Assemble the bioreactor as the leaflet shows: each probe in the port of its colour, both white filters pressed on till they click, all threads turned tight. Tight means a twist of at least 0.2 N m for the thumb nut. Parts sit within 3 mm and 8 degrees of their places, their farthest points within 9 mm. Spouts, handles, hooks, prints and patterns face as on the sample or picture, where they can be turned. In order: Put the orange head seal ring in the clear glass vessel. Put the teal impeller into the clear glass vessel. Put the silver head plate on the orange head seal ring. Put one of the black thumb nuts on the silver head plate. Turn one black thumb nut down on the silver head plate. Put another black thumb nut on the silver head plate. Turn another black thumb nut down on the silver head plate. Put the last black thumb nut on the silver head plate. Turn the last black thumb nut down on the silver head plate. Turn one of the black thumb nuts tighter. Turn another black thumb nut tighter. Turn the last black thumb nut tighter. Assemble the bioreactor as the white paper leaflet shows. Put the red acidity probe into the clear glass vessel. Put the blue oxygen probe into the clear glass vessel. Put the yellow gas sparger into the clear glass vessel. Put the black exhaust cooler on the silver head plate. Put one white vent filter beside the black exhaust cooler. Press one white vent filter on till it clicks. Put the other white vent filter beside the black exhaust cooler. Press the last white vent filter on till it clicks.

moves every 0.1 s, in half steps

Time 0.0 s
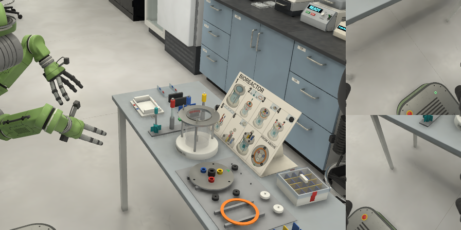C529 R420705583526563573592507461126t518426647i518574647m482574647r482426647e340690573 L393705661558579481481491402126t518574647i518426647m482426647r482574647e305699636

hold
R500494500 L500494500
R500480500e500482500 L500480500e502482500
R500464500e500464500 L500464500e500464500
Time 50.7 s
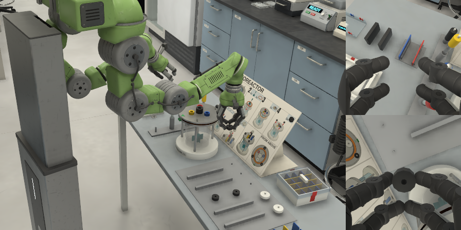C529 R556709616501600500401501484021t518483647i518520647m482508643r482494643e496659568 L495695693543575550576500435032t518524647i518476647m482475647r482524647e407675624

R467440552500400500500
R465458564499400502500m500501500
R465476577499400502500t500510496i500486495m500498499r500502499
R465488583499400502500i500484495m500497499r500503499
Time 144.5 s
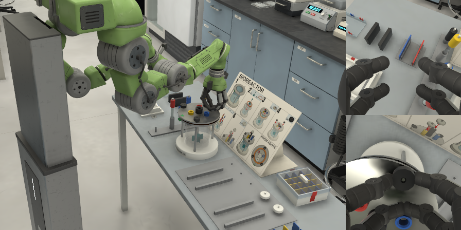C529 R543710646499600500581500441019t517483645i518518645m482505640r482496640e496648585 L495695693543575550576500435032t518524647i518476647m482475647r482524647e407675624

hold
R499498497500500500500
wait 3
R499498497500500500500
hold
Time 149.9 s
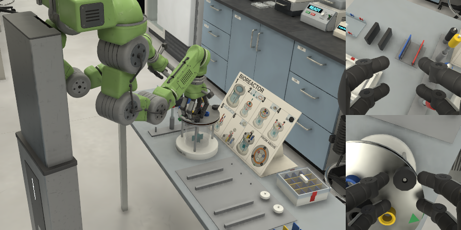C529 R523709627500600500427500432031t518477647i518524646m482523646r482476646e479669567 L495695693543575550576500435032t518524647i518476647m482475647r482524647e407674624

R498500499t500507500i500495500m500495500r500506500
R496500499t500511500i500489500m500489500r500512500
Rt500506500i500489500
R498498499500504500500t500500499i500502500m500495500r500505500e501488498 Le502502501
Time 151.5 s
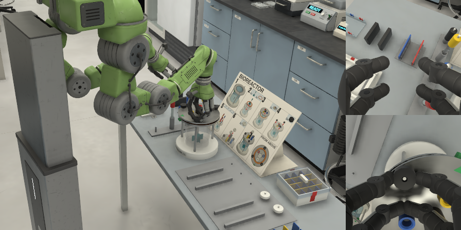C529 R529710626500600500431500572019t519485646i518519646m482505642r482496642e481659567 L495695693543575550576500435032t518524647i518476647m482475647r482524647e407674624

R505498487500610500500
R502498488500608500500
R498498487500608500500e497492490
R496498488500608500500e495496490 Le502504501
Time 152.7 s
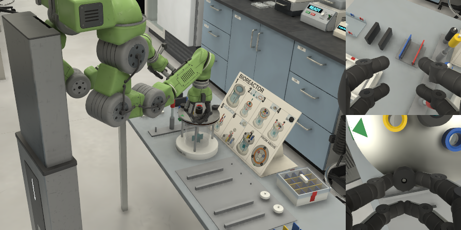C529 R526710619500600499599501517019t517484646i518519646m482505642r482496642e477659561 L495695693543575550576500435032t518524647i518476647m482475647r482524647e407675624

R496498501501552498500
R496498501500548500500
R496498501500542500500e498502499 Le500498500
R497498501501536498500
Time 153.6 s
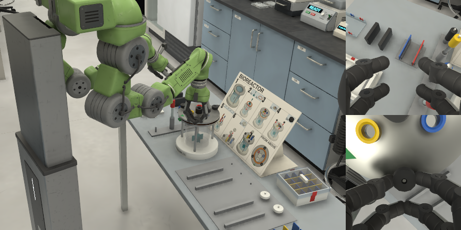C529 R524710619499600499597500476019t516484646i518519646m482505642r482496642e476659560 L495695693543575550576500435032t518524647i518476647m482475647r482524647e407675624

R501500498500500500500t503540473i499447459
Ri498447459
hold
hold
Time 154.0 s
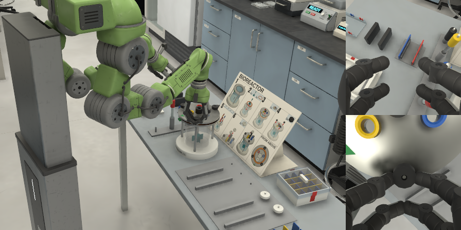C529 R524710618499600499597501476018t518485646i518519646m482505642r482496642e476659560 L495695692543575550576500435032t518524647i518476647m482475647r482524647e407675624

Rt500535478i500452467m500465473r500534473
Rt500516493i500477490m500483491r500516491
R504498506501504498500t500499500i500499500m500501500r500499500
Rt501499500i500501500m500502500r500498500
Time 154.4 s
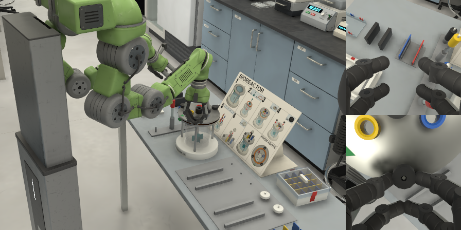C529 R524710618500600499597500475021t517482647i518519646m482506642r482495642e476659560 L495695692543575550576500435032t518524647i518476647m482475647r482524647e407675624

R502498505t501500500i500502500m500503500r500498500
Rt501500499i500502500m500502500r500498500
Rt500498499i500504500m500505500r500495500
Rt500495499i500505500m500512502r500487502
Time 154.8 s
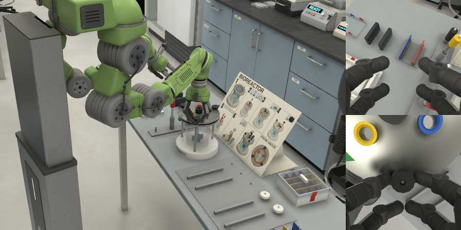C529 R524710620500600499597500474027t518479647i518522647m482510643r482492642e477659561 L495696693543576550576500435032t518524647i518476647m482475647r482524647e407675624

Rt500495500i500503500m500513503r500486503
Rt500498500i500500499m500510503r500489503
Ri500499500m500506502r500493502
Re502510501 Le502498501
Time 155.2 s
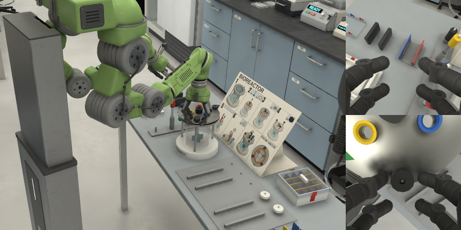C529 R524709619500600499597500475033t518476646i518524646m482522646r482478646e476659560 L495695693543575550576500435032t518524647i518476647m482475647r482524647e407675624

hold
hold
Rr500500501
R499488497
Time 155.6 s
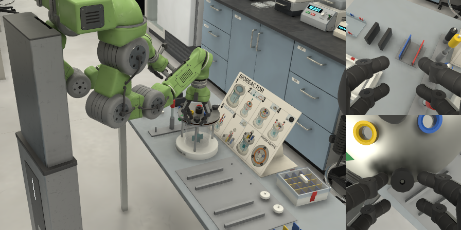C529 R524709619500600499597500475032t518476646i518524647m482523646r482476646e477660561 L495695693543576550576500435032t518524647i518476647m482475647r482524647e407675624

R498472499
R492466516502484501500
R487470538502464501500
R480480563500442500500
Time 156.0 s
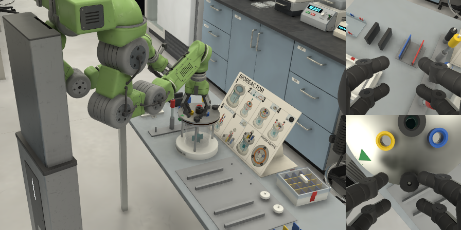C529 R523703625500600500600500492032t518476646i518524647m482523646r482476647e478658563 L495695693543575550576500435032t518524647i518476647m482475647r482524647e407675624

R473490584500426500500
R472496588500420500500
R475498580500426500500
R479502562500440500500
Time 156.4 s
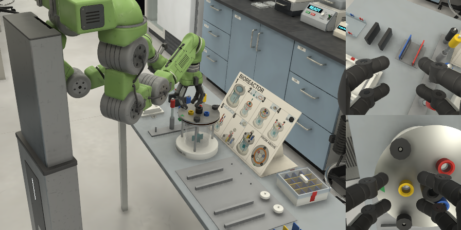C529 R517703643500600499589501545032t518476646i518524647m482523646r482476647e481656576 L495695693543576550576500435032t518524647i518476647m482475647r482524647e407675624

R484506547503454499500
R488514528503470499500
R494522513502486501500
R497524501502496501500
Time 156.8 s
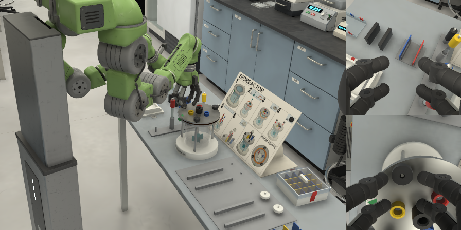C529 R515707648500600499579501561032t518476646i518524647m482523646r482476647e481658581 L495695693543575550576500435032t518524647i518476647m482475647r482524647e407675624

R501524498
R501516498e500518500 Le502498501
hold
hold
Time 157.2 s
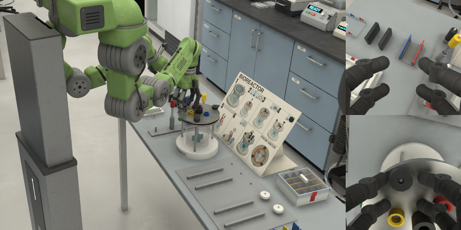C529 R516709648500600500579500561032t518476646i518524647m482523646r482476647e481661581 L495695693543576550576500435032t518524647i518476647m482475647r482524647e407674624

hold
R498498495i500498500m500499501r500502500
R498498493t500506501i500493500m500494501r500508500
Rt500511500i500488500m500489500r500511500
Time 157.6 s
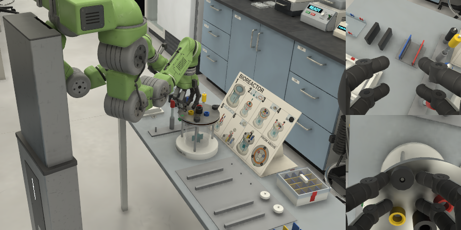C529 R516709648500600500580500561026t518479647i518520647m482521647r482480647e481661580 L495695693543575550576500435032t518524647i518476647m482475647r482524647e407674624

R499500496t500511500i500493500m500494500r500506500
Rt500500499i500500499m500494500r500506500
R499500497500502500500t500511496i500485494m500488495r500512495
R499500497500510500500t500527486i500461478m500466480r500535479
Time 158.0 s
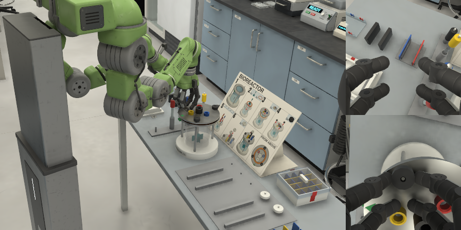C529 R516709648500600500580500560021t518481647i518519647m482508644r482492644e481661580 L495695693543575550576500435032t518524647i518476647m482475647r482524647e407674624

R498500495500518500500t500540474i500446459m500454461r500546460
R496498494500530500500t500544468i500444451m500456458r500543458
R494498494500540500500m500457460r500542460
R493498496500544500500t501543469i500444450m500457460r500543460
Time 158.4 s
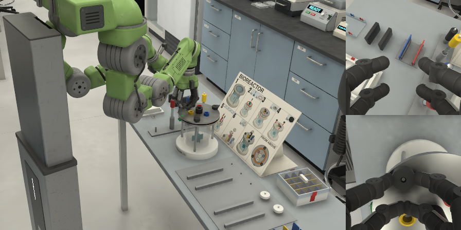C529 R514709647500600500592500539018t517483646i518518646m482505642r482496642e480660579 L495695693543575550576500435032t518524647i518476647m482475647r482524647e407674624

R493498496500546500500i500443450
R493498496500548500500
R493498496500548500500
R494498498500546500500
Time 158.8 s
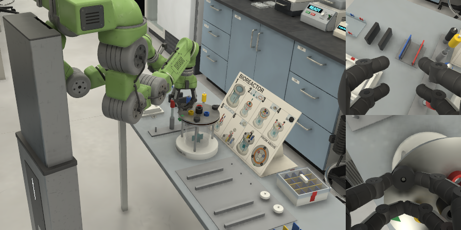C529 R513709647500600499600500507018t518483646i518518646m482505642r482496642e479658578 L495695693543575550576500435032t518524647i518476647m482475647r482524647e407674624

R494498498500546500500
R494496498500548500500
R494498498500546500500
R496498499500538500500
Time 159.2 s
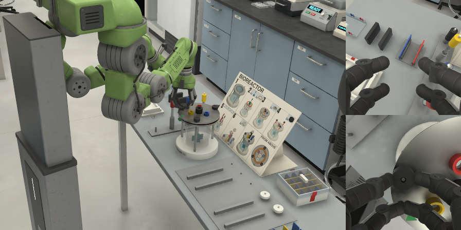C529 R511710647500600499597500475018t518483646i518518646m482505642r482496642e479656578 L495695693543576550576500435032t518524647i518476647m482475647r482524647e407674624

R496498499502530501500
R499498497502518501500
hold
hold
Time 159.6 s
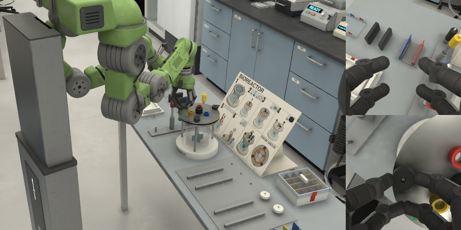C529 R511710647499600500594500466018t517483646i518518646m482505642r482496642e478655578 L495695693543575550576500435032t518524647i518476647m482475647r482524647e407674624

R499498497500514500500
R497496497500526500500
R496498499500530500500
R496498499501530498500
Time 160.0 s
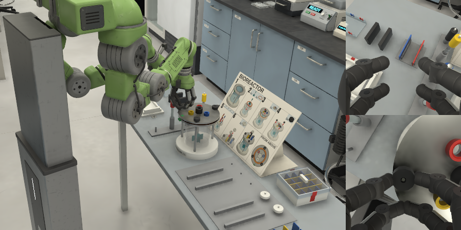C529 R510710647500600499587500452018t517483646i518518646m482505642r482496642e478654578 L495695693543576550576500435032t518524647i518476647m482475647r482524647e407674624

R496496499501530498500
R498498499500532500500
R498498499500532500500
R498496499500530500500
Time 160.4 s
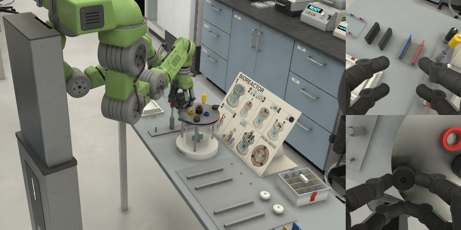C529 R510709648500600499576499435018t517483646i518518646m482505642r482496642e478653578 L495695693543575550576500435032t518524647i518476647m482475647r482524647e407674624

R499498497502520501500
hold
hold
Rt502534480i499451466m500464472r500535472
Rt501513495i499480493m500486493r500514493
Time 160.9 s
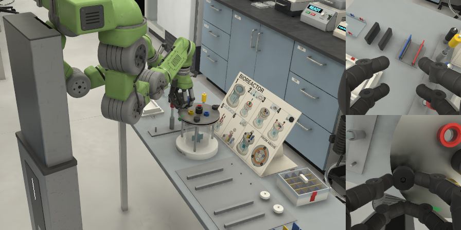C529 R510709648500600500572500431019t517483646i518518646m482505642r482496642e478653578 L495695693543576550576500435032t518524647i518476647m482475647r482524647e407674624

Rt500499500i500500501m500500501r500500501
Rt500499500i500501500m500501500r500499500
Rt500499499i500502499m500501499r500499499
Rt500499499i500502499m500501499r500499499
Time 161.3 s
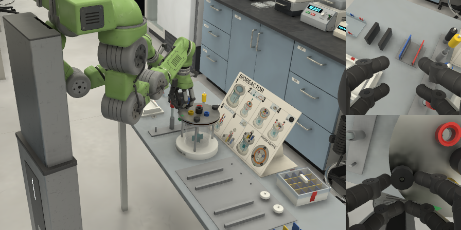C529 R510709648500600500572500430025t516479646i518520647m482508643r482493643e478653578 L495695693543575550576500435032t518524647i518476647m482475647r482524647e407674624

Rt501496500i500505500m500507501r500493501
Rt502495500m500512502r500487502
R499498497i500503500m500512503r500487503
Rt501499501i500501500m500510503r500490503
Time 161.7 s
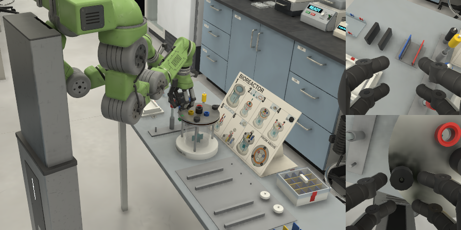C529 R510709648500600500571500430034t518474646i518524647m482519645r482481645e478653578 L495695693543576550576500435032t518524647i518476647m482475647r482524647e407674624

Rt500502501r500494502
Rr500496501
Rt500501500m500502500
hold
R501496498m500501500
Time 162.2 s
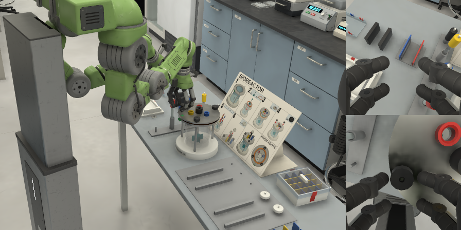C529 R510709648500600500571500430032t518476647i518524647m482524646r482477646e478653578 L495695693543575550576500435032t518524647i518476647m482475647r482524647e407674624

R501482498
R505466498500496500500
R527464495500480500500
R558474492500460500500
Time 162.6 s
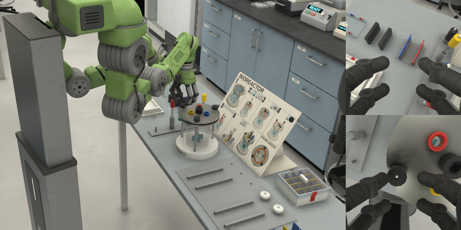C529 R514703648500600500578500437032t518476647i518524647m482524646r482476646e479650579 L495695693543575550576500435032t518524647i518476647m482475647r482524647e407674624

R584486491500440500500
R601494490500428500500
R603498489500428500500
R599498488501432498500
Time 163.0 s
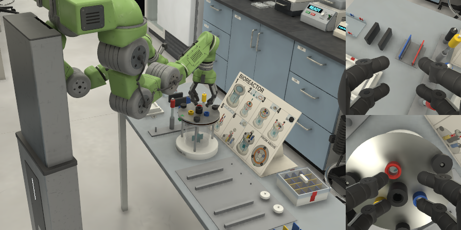C529 R535703646499600499598501482032t518476647i518524647m482524646r482476646e489649583 L495695693543576550576500435032t518524647i518476647m482475647r482524647e407674624

R582500490503442499500
R560504491503454499500
R536514493501472498500
R516522495501486498500
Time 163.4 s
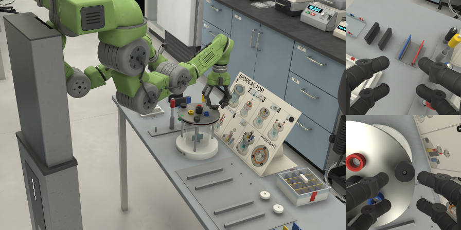C529 R546705644499600499599501511032t518476647i518524647m482524646r482476646e497650585 L495695693543575550576500435032t518524647i518476647m482475647r482524647e406674624

R505526498
R498526499
R498516499
hold
